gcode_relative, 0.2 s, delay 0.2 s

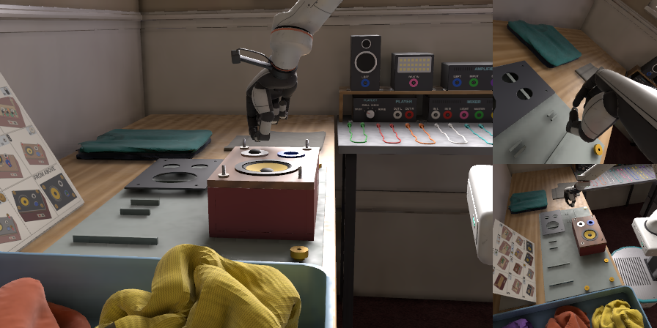R 646 -336 77, 10 1 -99, 48 -87 4, 2, tips 24 48 155, 26 80 158, 9 62 94, -14 58 83, -30 58 75. Base. Camera 257 999 347, 29 -93 -23, -96 -29 -2

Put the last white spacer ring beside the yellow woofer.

G91 G1 X-16.1 Y35.8 Z10.9 A0.0 B-0.1 C-2.2 S0.0
M100 (thumb) 0.1 0.9 0.0
M100 (index) 0.1 -1.0 -0.2
M100 (middle) 0.0 0.7 -1.6
M100 (ring) -0.5 1.6 -1.2
